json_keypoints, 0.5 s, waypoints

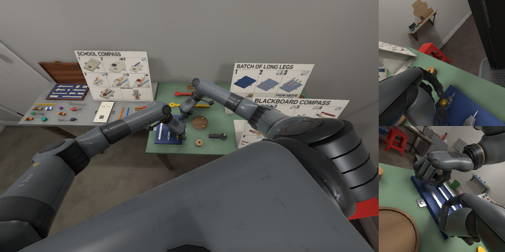R 516 -180 20, -2 15 -99, -12 98 15, 0, tips 35 77 94, 30 110 120, 6 40 65, -13 37 60. L 410 -86 23, 0 1 -100, 70 71 1, 8, tips 17 -29 107, 25 -63 109, 6 -44 75, -13 -40 67. Base. Head -24 61. Camera 109 -26 697, 44 -19 -88, -40 -92 0
{"right": {"points": [518.1, -197.8, 138.8, 517.0, -189.8, 18.7, 514.5, -170.2, 21.7], "thumb": [35.4, 77.2, 94.5], "index": [29.5, 109.9, 120.5], "middle": [5.6, 40.1, 64.8], "ring": [-13.0, 37.3, 59.6]}, "left": {"points": [409.6, -88.0, 143.4, 420.1, -76.4, 23.6, 400.0, -96.6, 23.3], "thumb": [16.8, -28.7, 107.1], "index": [25.4, -63.2, 108.9], "middle": [5.6, -44.0, 74.6], "ring": [-13.1, -40.0, 66.5]}, "base": [0.0, 0.0, 0.000], "head": [-0.413, 1.073]}

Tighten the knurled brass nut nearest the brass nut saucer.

{"right": {"points": [517.7, -197.4, 136.6, 516.8, -190.8, 16.4, 514.4, -170.9, 19.2], "thumb": [35.3, 77.1, 94.5], "index": [29.6, 106.6, 121.4], "middle": [5.6, 40.2, 64.7], "ring": [-12.8, 37.4, 59.5]}, "left": {"points": [412.8, -83.3, 142.4, 409.9, -68.2, 22.5, 415.4, -96.6, 22.3], "thumb": [16.9, -28.0, 107.1], "index": [25.3, -63.1, 108.8], "middle": [5.6, -44.2, 75.0], "ring": [-13.2, -39.9, 66.7]}}
